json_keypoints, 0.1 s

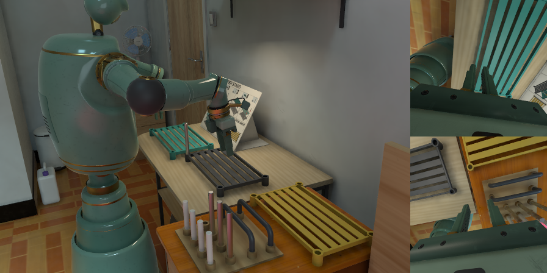R 324 -426 238, 15 -2 -99, -8 -100 0, 38. L 356 281 155, 1 -1 -100, 100 -8 1, 14. Base. Camera -236 -1413 714, 41 84 -35, 89 -46 -5
{"right": {"points": [305.8, -424.5, 356.1, 326.5, -397.5, 237.4, 321.9, -455.1, 237.6]}, "left": {"points": [355.4, 281.4, 274.9, 373.2, 279.2, 155.0, 339.4, 281.9, 154.8]}, "base": [0.0, 0.0, 0.000]}

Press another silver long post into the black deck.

{"right": {"points": [268.3, -466.6, 350.4, 290.4, -439.7, 232.0, 285.9, -497.3, 232.2]}, "left": {"points": [355.3, 281.3, 274.9, 373.1, 279.2, 155.1, 339.3, 281.9, 154.8]}}
